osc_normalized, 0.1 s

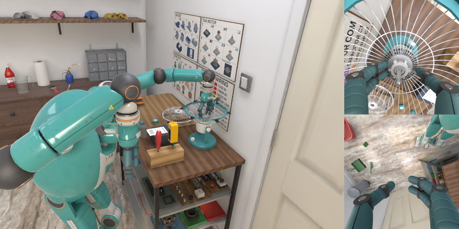R 362 -360 387, 1 -1 -100, -20 98 -1, 28, tips 0 -23 146, 12 22 147, -12 22 146. L 552 422 198, -1 1 -100, -52 -86 0, 60, tips 0 39 146, 12 -38 147, -12 -38 147. Base. Camera 548 -871 821, -13 89 -44, 99 16 3

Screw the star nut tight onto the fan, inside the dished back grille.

[0.000, 0.000, 0.000, 0.000, 0.000, 0.000, 0.56, 0.000, 0.000, 0.000, 0.000, 0.000, 0.000, 0.000, 0.000, 0.000, 0.006, 0.001, 0.002, 0.000, -0.005, 0.317, 0.04, 0.000, 0.000, 0.000, 0.000, 0.000, 0.000, 0.000, 0.000, 0.000, 0.000, 0.000, 0.000]
